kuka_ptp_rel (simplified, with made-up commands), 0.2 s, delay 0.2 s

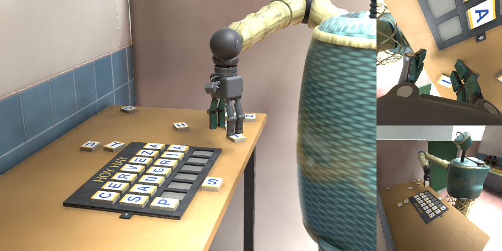R joints 109 39 81 136 102 81 21, 468 -40 66, 0 1 -100, 96 -27 0, 67. Torso joints 545. Base. Camera -321 1038 508, 62 -72 -31, -76 -65 -3

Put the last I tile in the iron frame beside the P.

PTP_REL {A1 -0.11, A2 3.10, A3 -1.67, A4 -0.14, A5 -1.11, A6 0.22, A7 -0.44}
